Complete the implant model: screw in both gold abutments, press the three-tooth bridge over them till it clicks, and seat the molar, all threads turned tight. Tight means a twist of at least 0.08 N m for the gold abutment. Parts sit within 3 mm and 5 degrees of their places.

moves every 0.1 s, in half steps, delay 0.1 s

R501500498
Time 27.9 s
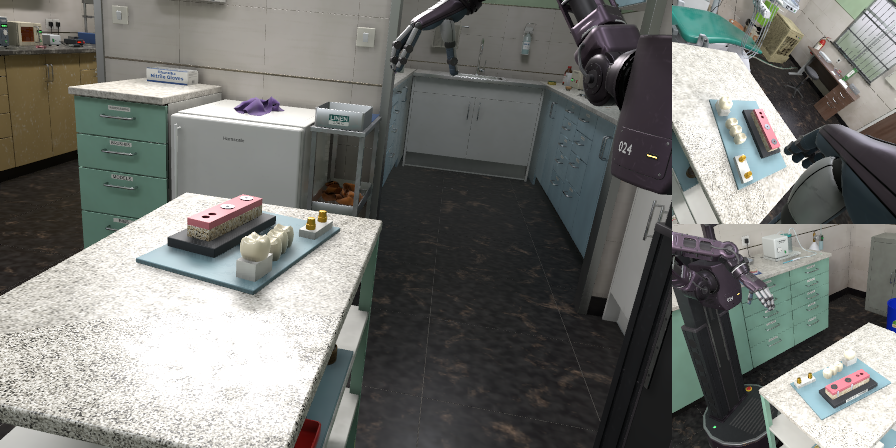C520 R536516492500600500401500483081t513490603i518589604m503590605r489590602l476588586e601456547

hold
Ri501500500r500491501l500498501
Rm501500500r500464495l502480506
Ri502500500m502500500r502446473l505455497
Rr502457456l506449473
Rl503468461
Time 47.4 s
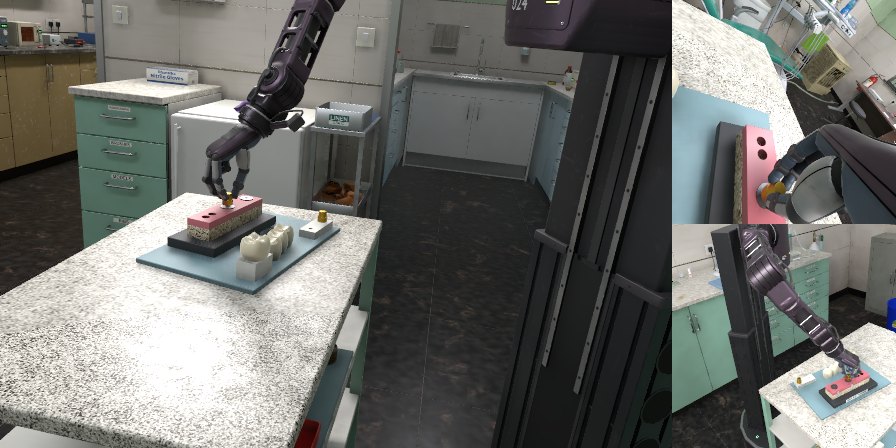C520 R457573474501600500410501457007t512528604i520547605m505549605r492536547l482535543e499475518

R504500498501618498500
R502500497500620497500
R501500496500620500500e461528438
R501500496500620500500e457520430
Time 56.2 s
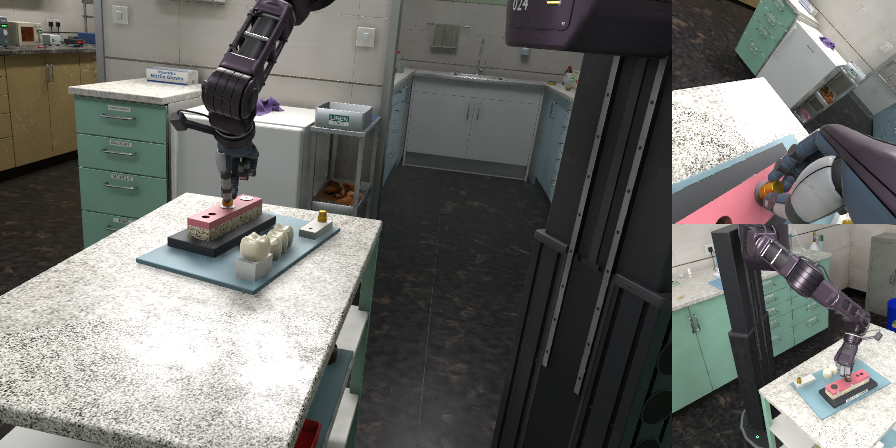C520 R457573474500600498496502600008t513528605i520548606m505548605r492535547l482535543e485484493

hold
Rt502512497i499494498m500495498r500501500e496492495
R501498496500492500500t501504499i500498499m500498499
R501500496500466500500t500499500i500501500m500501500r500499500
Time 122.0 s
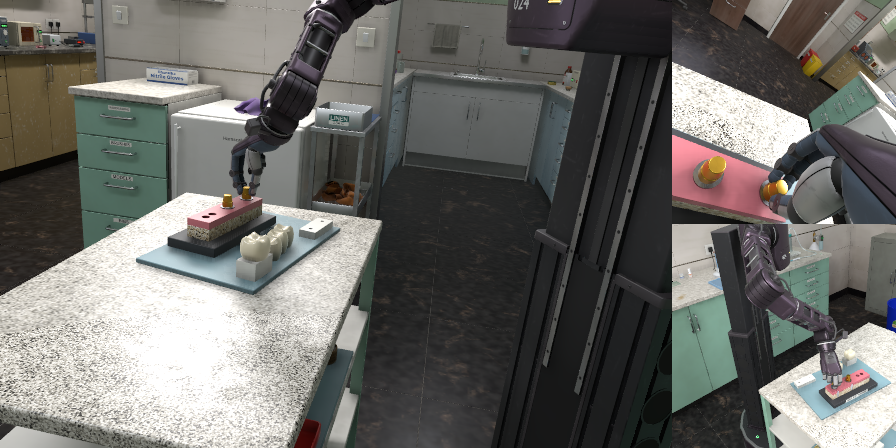C520 R463575488501600498431502572006t508529603i520547604m505550606r491536547l482535543e501486518

R504510498501520498500
hold
Rt513520492m496486493
Rt513520492m495484492
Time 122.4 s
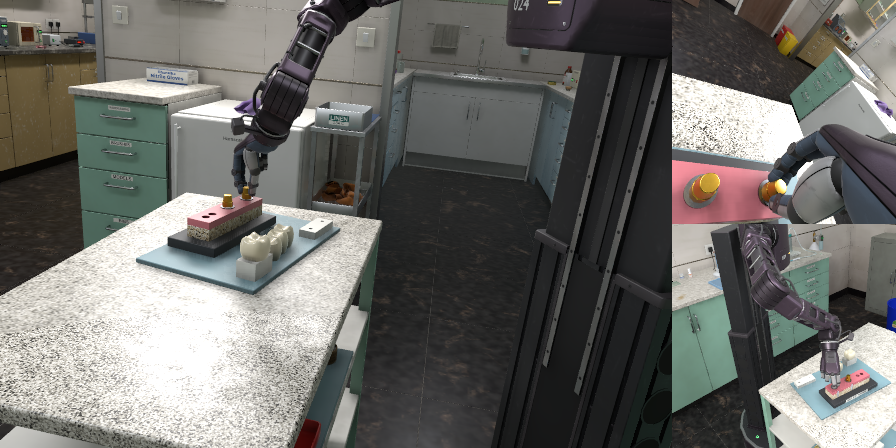C520 R463575489501600499443501582007t509529603i521547604m508550605r491536547l482535543e499487515

Rt507510497i499496499m498492497
Rt500499500i500499500m504502501
R500506497498482499500t499497500i500501500m506507502
R496498495498452499500t499495500i499502499m504509501
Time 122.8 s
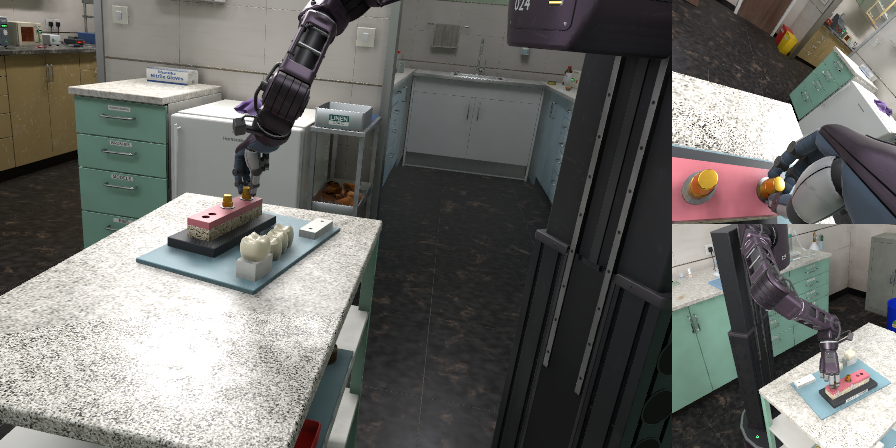C520 R463575489501600499442501582006t510529603i522550605m505546604r491536547l482535543e499487515

R496494492498418499500t499495500i499501499m503510502
R499496494500396500500t500497500e537468548
R502496497500392500500t501499500i500501500m500503500r500500501l500500501
R504498498500400500500t502499501i499502501m499501500r500497503l500499504
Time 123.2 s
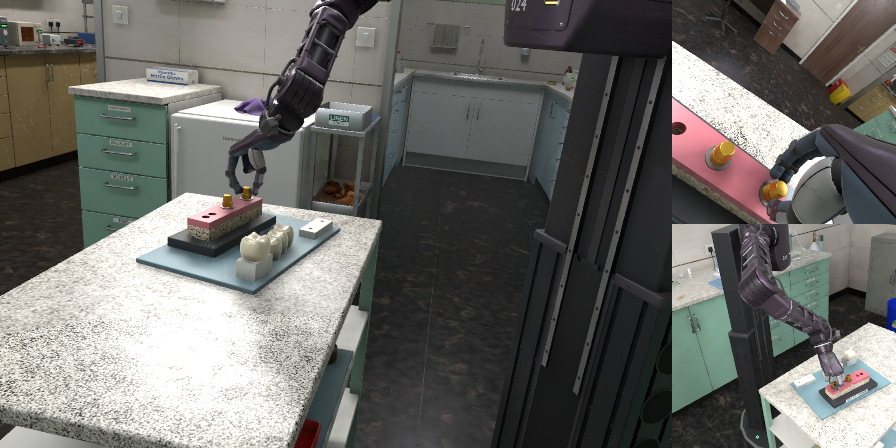C520 R463575488503600500404503528017t509524603i521552604m509556605r491536547l482535543e506482524

R503498500500426500500t503499501i499502501m498500500r500498505
R503500500499462502500i499502501m498499500r500499503l500499502
Rt502500500m498499500r500500502l501499503
Ri500501500r500500502
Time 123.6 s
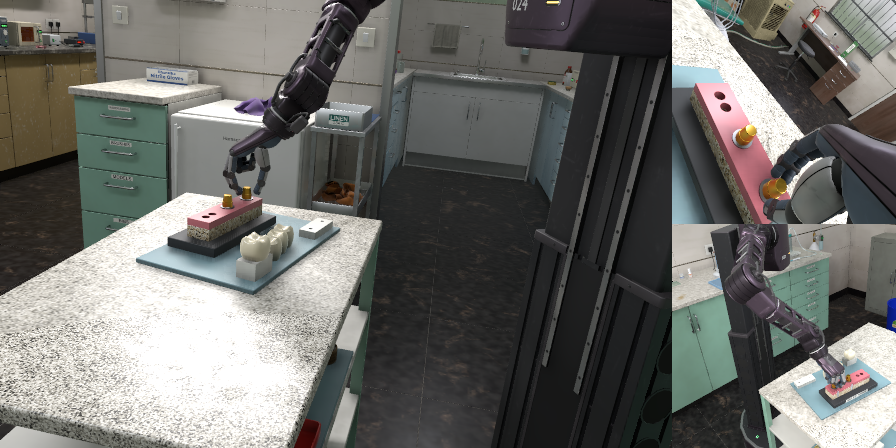C520 R463575488502600500400502495019t511523604i520554605m507555605r492534551l481534546e510480528

Rt501500500
Rr500500502l500500502
Rr500500502
R500500500
R498500499r500500501
Rr500500501
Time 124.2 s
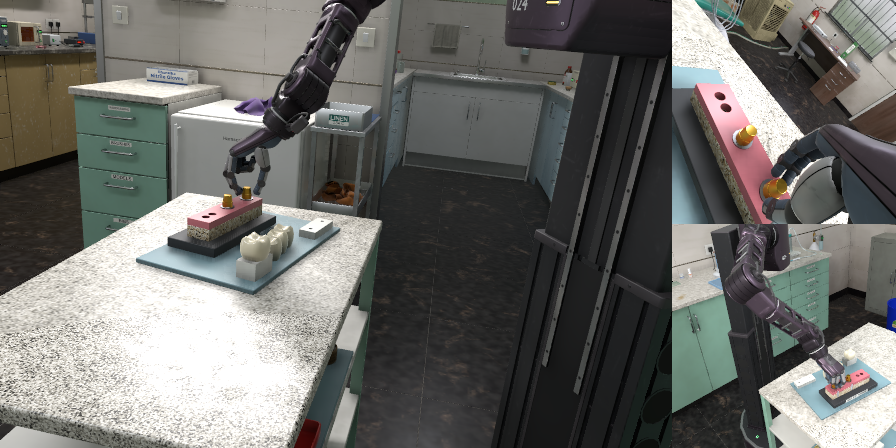C520 R463575488502600500400502495019t512523604i520555605m506555605r492534555l482533550e510480528

hold
hold
R501498498502480501500t500504500i500495500m500495500
R501498498502464501500
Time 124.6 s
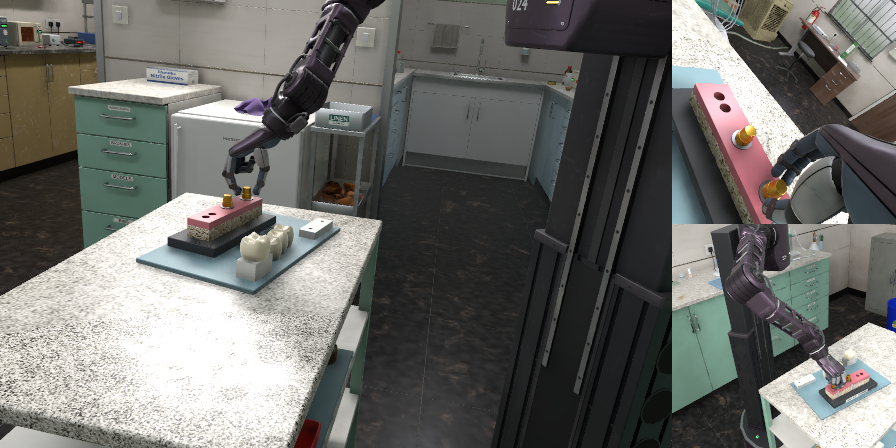C520 R463575488502600500400502494019t512523604i520555605m506555605r492534555l482533550e510480528

R502498501500462500500t500504500i500495500m500495500
R503498500500472500500t500504500i500495500m500495500
R501498498500480500500t500504500i500498500m499500500
R501500498500486500500t501506498i499496498m499497498r500500499
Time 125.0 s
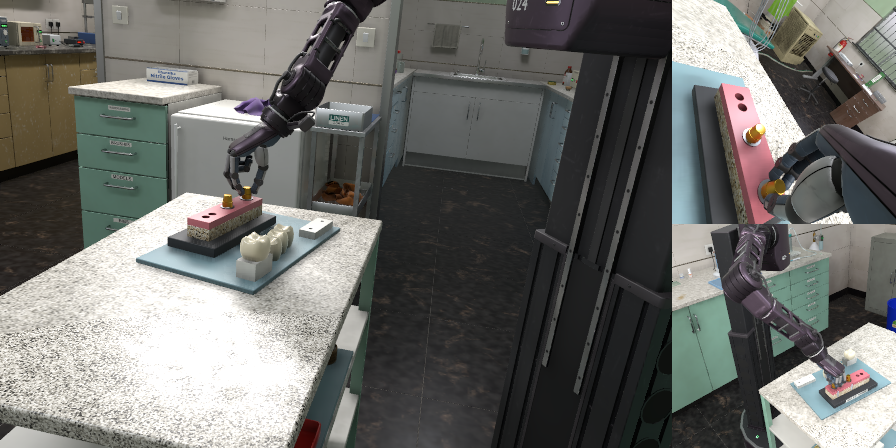C520 R463574489501600501404502471010t513527605i521550606m506550606r492534555l482533550e511479529

R501500498500490500500t501515495i498492497m499493496r500500498l501500498
R501500498t502521491i498489495m500490495r500500497
R501506498500506500500m500490495
R501512498500520500500i498489496m500489495r500500498l501500498
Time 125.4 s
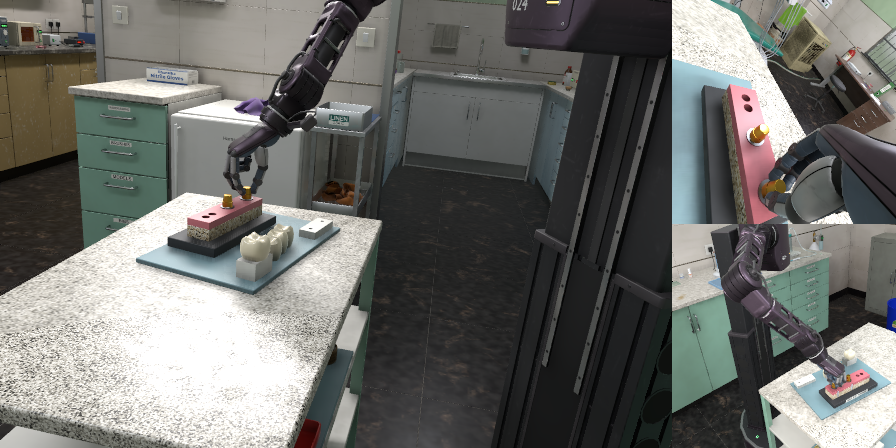C520 R463575489501600501406501467007t513529604i521548605m505549605r492534553l482533548e511479529

R501512498501540498500r500500498
R501512498500558497500t502521492r500500498l500500498
R501512498500568497500
R503512500500572497500t505521492i497492497m499488495r500500498l500500498
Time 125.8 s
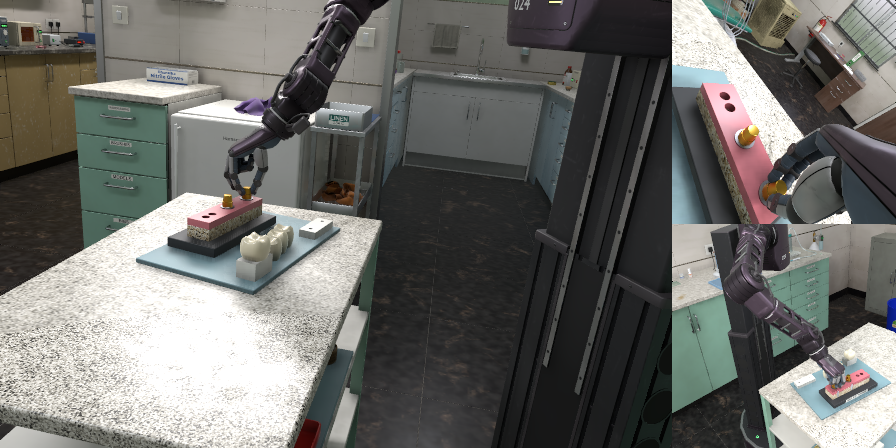C520 R462575488501600500400501501007t509529604i521546604m506550605r492533551l482533546e510482527

R502512501501572498500
R502512501501572498500t510521491r500500498l500501498
R503512502501572498500
R505510504500572497500t514521492i499495498m498486494r500501499e468516463
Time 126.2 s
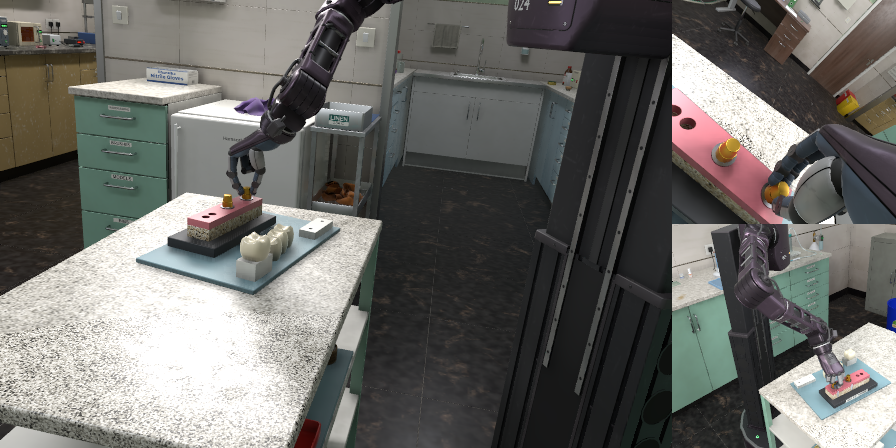C520 R462575488501600499410501543005t505529603i519544604m507550605r492533549l482533544e506485524

R505510504500572497500e467514460
R505510504501568498500t516521492r500501499l500501499e472514464
R506510502501546498500
Rt518521492m498485493r499501499
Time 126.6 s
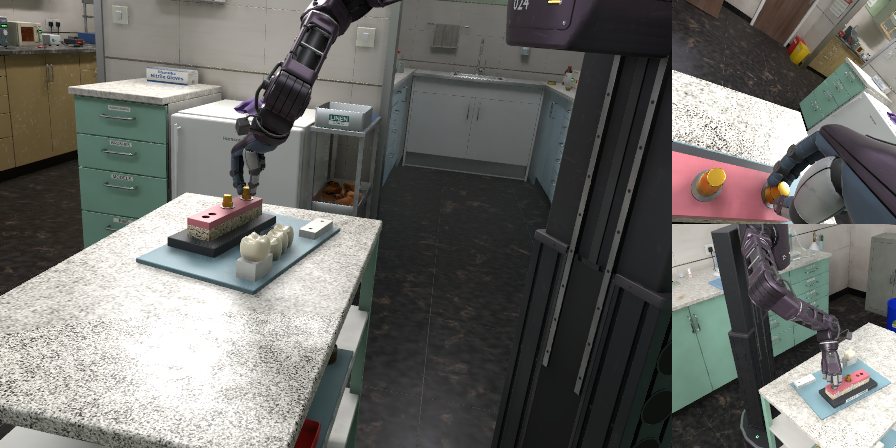C520 R462575488500600498440502580004t504530603i520543603m506551606r492534548l482535543e500488516

Rt519521491
hold
hold
Rt510511497i499498499m501493497
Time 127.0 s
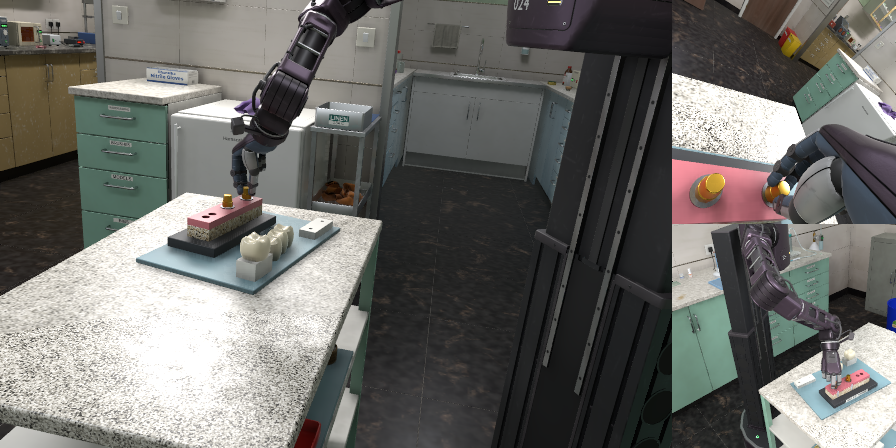C520 R462575488500600498441502581004t505530603i520543604m503550605r491535547l482535543e500488516

R505508504501498498500t499500500i500499500m501500500
R505502504501478498500t493498499i500502500m500502500
R505496504501454498500t494497499i500505500m500504500
R506496502501434498500t496497499i501506500m500505500
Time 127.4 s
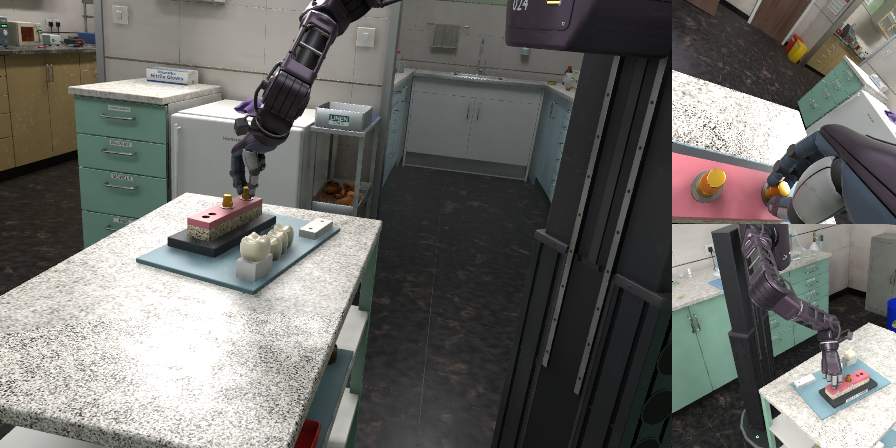C520 R462575488501600499433502574008t507527603i520544603m503552606r491535547l482535543e500487517

R506496502500420500500i500504500m500503500
R504498498500412500500m500501500
R502498497500414500500e529476532
R502498497500422500500
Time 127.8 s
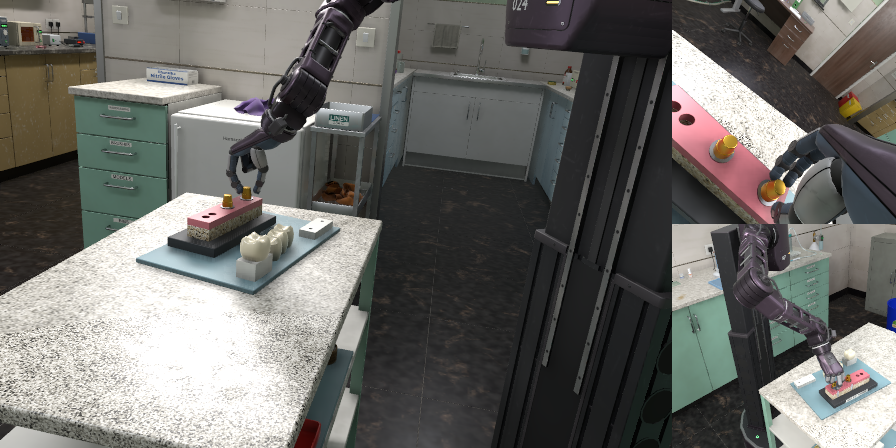C520 R463575489502600500402502521016t504524603i521550604m503556606r491535547l482535543e508482526

R501498498500434500500i500499500
R501500498500460500500
hold
Ri500499500
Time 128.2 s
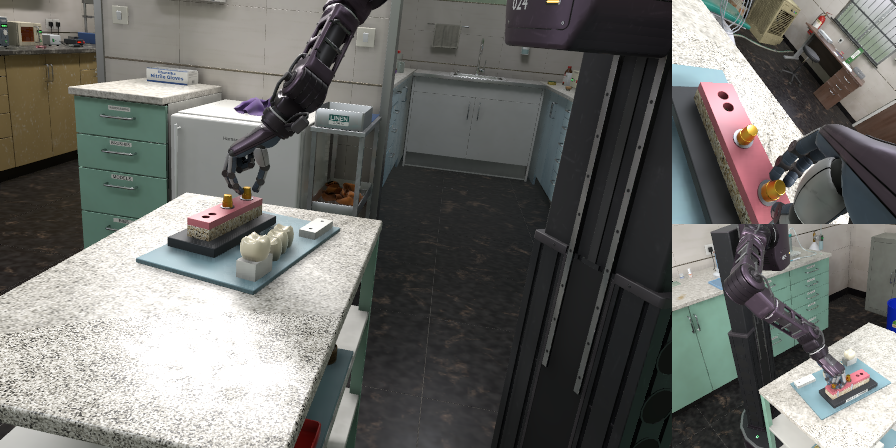C520 R463575488502600501401502490016t504524603i521550604m503556606r491535547l482535543e510480528

hold
Ri500499500
R503498500500490500500t508503502i499498502m502495500r500499508l501498507
R503498500500472500500i499500502
R501498498500462500500t507504501i499503500m502494499
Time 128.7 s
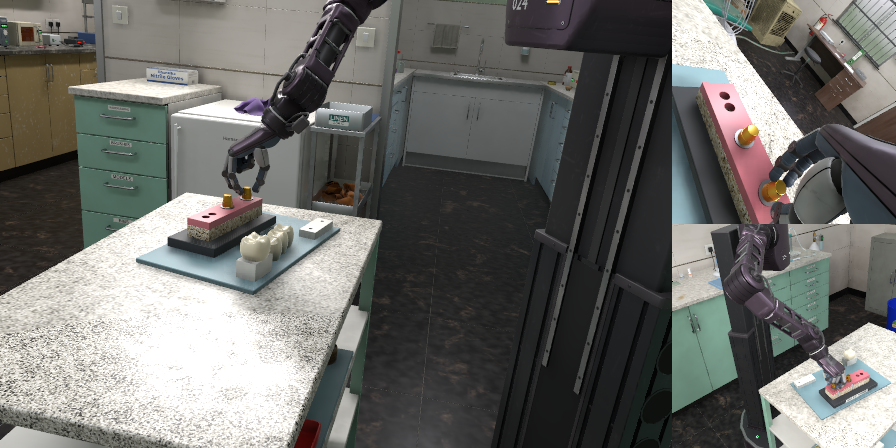C520 R463574488502600501401502485014t508525604i521550606m504553606r491534551l482533546e511480529

R501500498500466500500t503505500m501494499l500500502
R501500498500476500500m500494500
R502500497500484500500t501508498i499494499m499497498
R502500497498488499500t501516494i499489498m499493496r500500498l500500498
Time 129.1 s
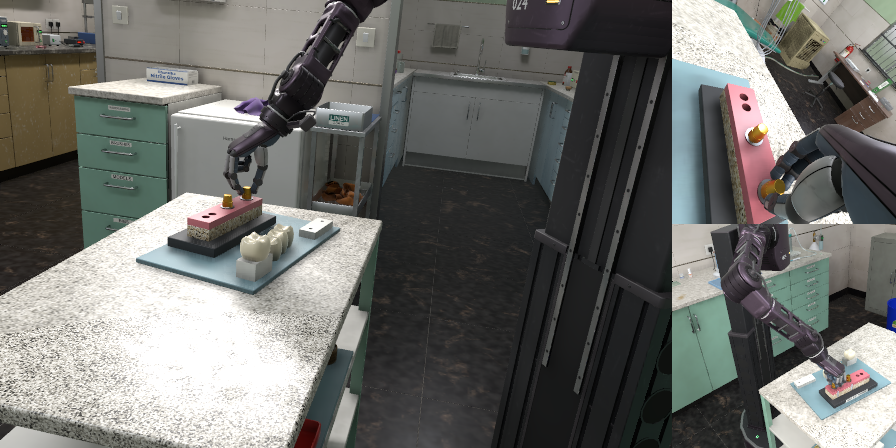C520 R463574489502600501406502466011t513527605i520552605m506550606r491534555l482533550e512479529

Rt502522490i498487496m499490494l501500498
R502504497500502500500t502518493i499490497m500491496r500500498
R502510497500512500500t501514495i499492497m500492496r500500498l501500498
R501512498500532500500t501515494r500500498
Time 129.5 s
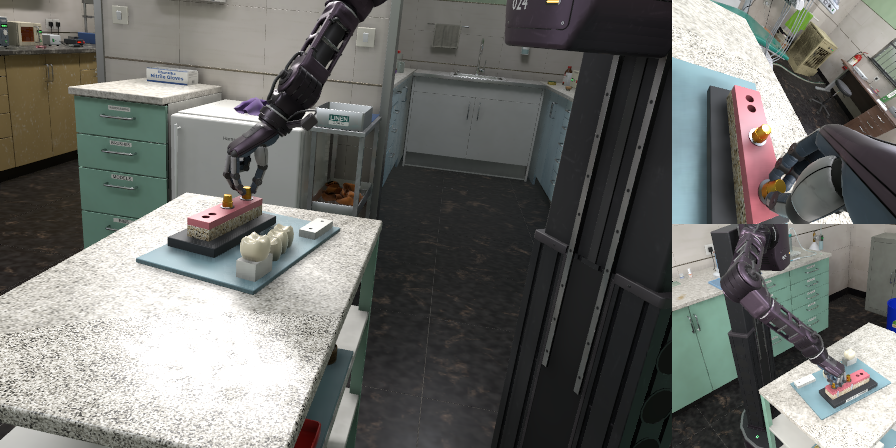C520 R463575489502600501407502462007t512529604i520549605m505550605r491534553l483533548e512479529

R501512498500558500500t502518493i498492497m500491496r500500498l500500498e487514488
R501512498501576498500t503520492i498492497m500490495r500500498l500500498
R501512498501582498500t505521492m499489495r500500498
R500512500500582497500t507521492r500500498l500501498
